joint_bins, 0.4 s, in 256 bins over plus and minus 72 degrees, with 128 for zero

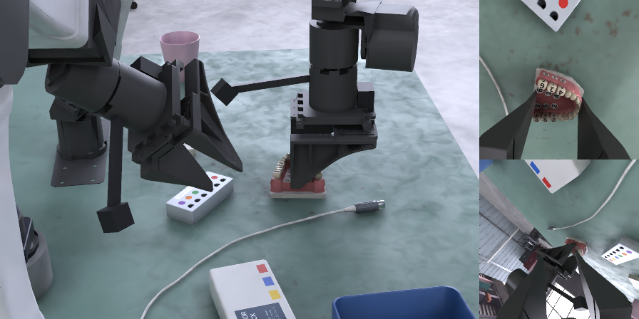R joints 81 4 118 26 135 -7, 235 19 964, 75 26 -60, -65 37 -66, 45. L joints 25 22 101 57 90 15, 342 160 883, 0 0 -100, 17 99 0, 59. Camera 195 -675 1359, 8 87 -48, 99 -11 -3

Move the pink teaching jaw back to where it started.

128 128 128 128 128 128 152 128 127 124 135 128 128 166
